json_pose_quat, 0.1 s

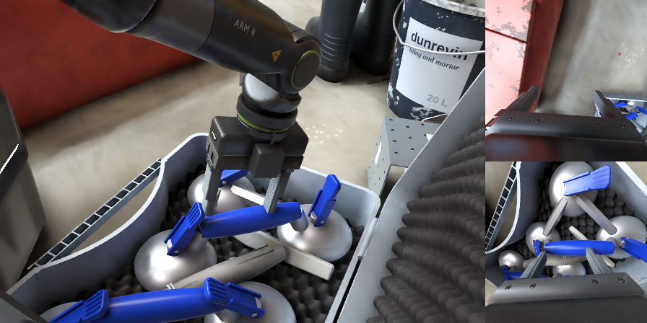R 286 -463 119, -13 13 -98, 70 -69 -18, 78. L 594 -74 345, 0 0 -100, 0 -100 0, 110. Camera -87 -648 508, 71 35 -61, 47 -88 4
{"right": {"position": [0.286, -0.463, 0.119], "rotation": [0.085, -0.919, -0.384, 0.037], "gripper": 0.078}, "left": {"position": [0.594, -0.074, 0.345], "rotation": [0.000, -1.000, 0.000, 0.001], "gripper": 0.110}}

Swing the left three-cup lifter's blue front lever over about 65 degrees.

{"right": {"position": [0.283, -0.459, 0.113], "rotation": [0.124, -0.914, -0.383, 0.051], "gripper": 0.098}, "left": {"position": [0.594, -0.074, 0.344]}}
